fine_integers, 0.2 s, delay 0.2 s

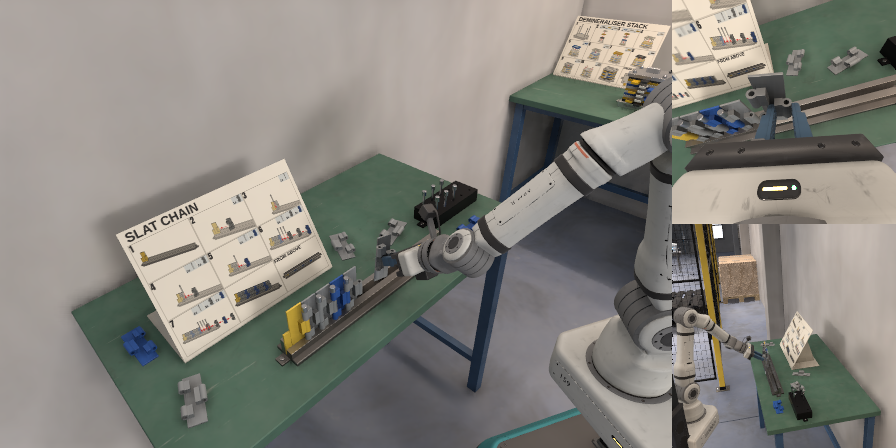R 463 -302 130, 32 -76 -56, -95 -30 -12, 22. Base. Camera 766 409 782, -20 -79 -58, -96 29 -6
46279,-30204,12983,19181,-14969,11177,2184,0,0,0

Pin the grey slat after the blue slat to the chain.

47832,-30708,9995,20252,-12660,10825,0,-1,-1,5
